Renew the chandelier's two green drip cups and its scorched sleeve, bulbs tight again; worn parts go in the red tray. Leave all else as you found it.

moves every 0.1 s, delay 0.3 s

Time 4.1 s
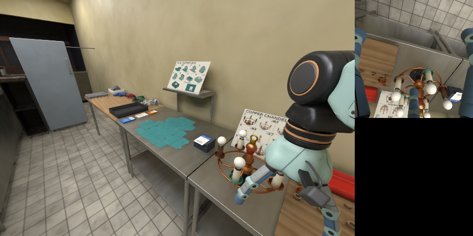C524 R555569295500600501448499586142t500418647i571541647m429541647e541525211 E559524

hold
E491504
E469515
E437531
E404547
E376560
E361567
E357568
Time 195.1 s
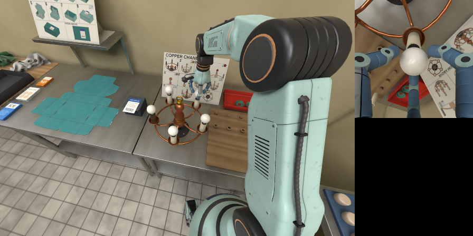C554 R529621377500600500480500598049t500467647i528516647m472516646e543528297 E496554

R500500500500445500500
R500500500499445501500
R500500500499445500500
R500500500500445500500
R500500500500445500500
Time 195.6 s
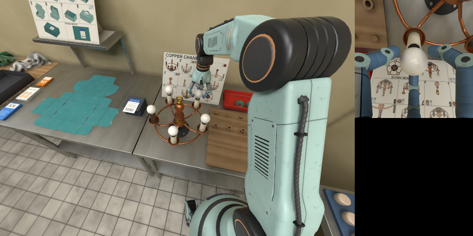C554 R529621377500600500410500543049t500467647i528516647m472516646e543528297 E496554

R500500500500446500500
R500500500500444501500
R500500500500444501500
R500500500500445500500
R500500500500445500500
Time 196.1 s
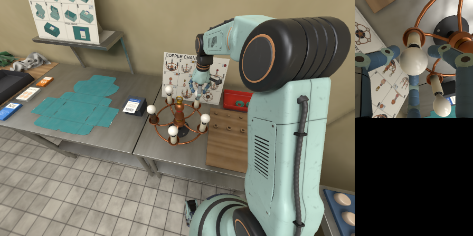C554 R529621377500600500423500437049t500467647i528516647m472516646e543528297 E496554

R500500500500449500500t500505500i495497500m504498500
R500500500500467500500
R500500500500487500500t500505500i495497500m504498500
Rt500500499i499500500m504498500
Rt500502499i498498499m501499499
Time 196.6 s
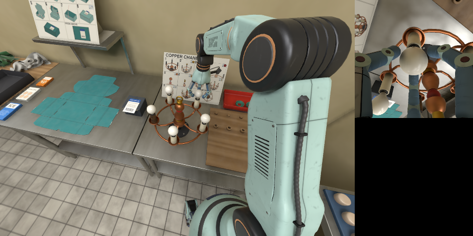C554 R529621377500600500491500400043t500470647i526515647m474515646e543528297 E496554

Rt500508497i490494496m508495497
Rt500514495i483490492m515492493
R500500500500504500500t500517494i479488490m519489491
R500499500500523500500
R500499500500544500500i481488491
R500499500500554500500
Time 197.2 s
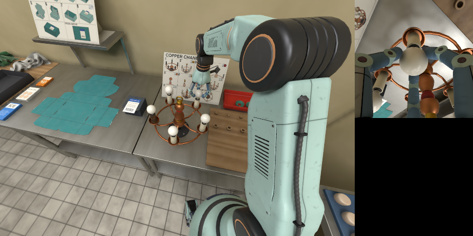C554 R529621377500600500491500400038t500472646i523514646m477514646e543528297 E496554

R500499500500554499500
R500499500500555499500
R500499500500555500500
R500499500500555500500
R500499500500555500500
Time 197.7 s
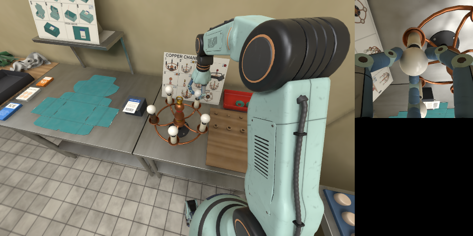C554 R529621377500600500410500457038t500473646i523514646m477514646e543528297 E496554

R500499499500556499500
R500499499500556499500
R500499500501555500500
R500499499501555500500
R500499499500555500500
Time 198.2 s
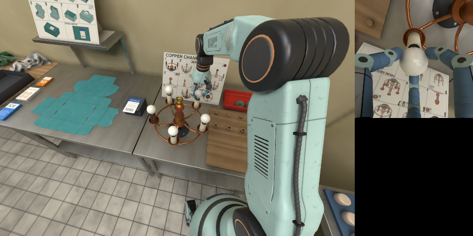C554 R529621377500600500417500556038t500473646i523514646m477514646e543528297 E496554

R500499500500556500500
R500499499500556500500
R500499499500556499500
R500499500500555499500
R500499500500555500500
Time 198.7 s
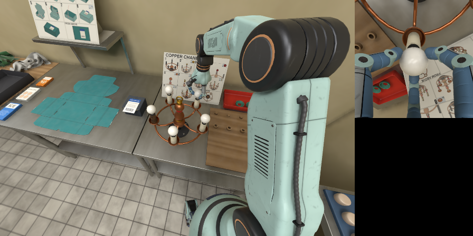C554 R529621377500600500495500600038t500473646i523514646m477514646e543528297 E496554

R500499499501555500500
R500499499501555499500
R499499499500556499500
R500499500500555500500
R500499500500556500500
